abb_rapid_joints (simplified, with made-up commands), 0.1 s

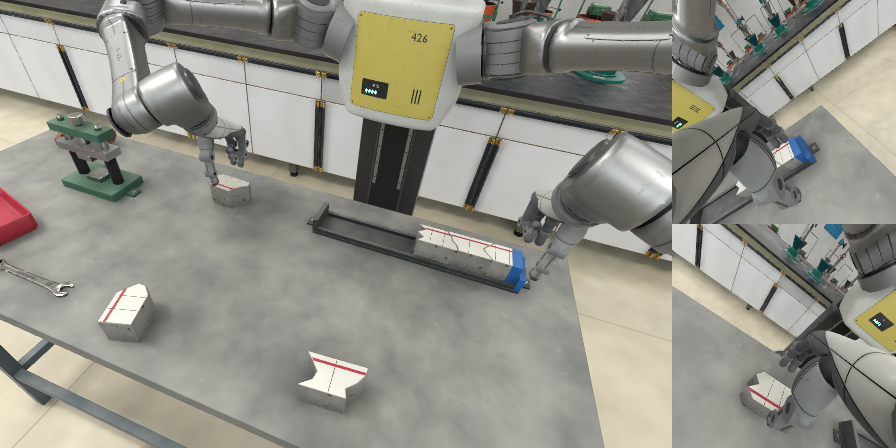R joints 79 69 -88 100 -59 98 45, 452 -280 86, 0 0 -100, -100 4 0, 69, tips 12 8 134, 26 93 136, 6 94 135, -11 44 71. L joints 95 71 -107 87 -53 101 27, 503 346 134, 0 0 -100, 100 3 0, 69, tips 12 -8 134, 25 -94 135, 7 -94 135, -11 -44 71. Torso joints 623. Base. Camera 1003 157 520, -72 -22 -65, -35 93 7
T_ROB_R: MoveAbsJ [78.8,69.2,-87.7,99.5,-59.3,97.7,45.4], v10, fine, tool0;
T_ROB_R: g_MoveTo 68.9;
T_ROB_R: Set_thumb [11.7,8.5,133.9];
T_ROB_R: Set_index [25.5,93.4,135.7];
T_ROB_R: Set_middle [6.4,93.8,135.3];
T_ROB_R: Set_ring [-10.6,43.5,71.4];
T_ROB_L: MoveAbsJ [95.3,71.3,-107.4,87.1,-53.2,101.3,27.3], v10, fine, tool0;
T_ROB_L: g_MoveTo 69.5;
T_ROB_L: Set_thumb [11.6,-8.2,133.9];
T_ROB_L: Set_index [25.2,-93.8,135.3];
T_ROB_L: Set_middle [7.3,-93.9,135.2];
T_ROB_L: Set_ring [-10.7,-43.5,71.0];
Set_torso [622.9];
Set_base [0.0,0.0,0.0];

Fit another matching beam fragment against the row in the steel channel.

T_ROB_R: MoveAbsJ [78.0,68.8,-88.0,99.3,-59.9,97.1,45.1], v40, fine, tool0;
T_ROB_R: Set_thumb [11.6,9.4,133.9];
T_ROB_R: Set_index [25.6,93.2,135.7];
T_ROB_R: Set_middle [6.4,92.9,135.3];
T_ROB_R: Set_ring [-11.3,43.0,71.1];
T_ROB_L: g_MoveTo 69.4;
T_ROB_L: Set_thumb [11.5,-8.5,133.9];
T_ROB_L: Set_index [25.2,-94.0,135.3];
T_ROB_L: Set_middle [7.2,-94.0,135.3];
T_ROB_L: Set_ring [-10.7,-43.7,70.7];
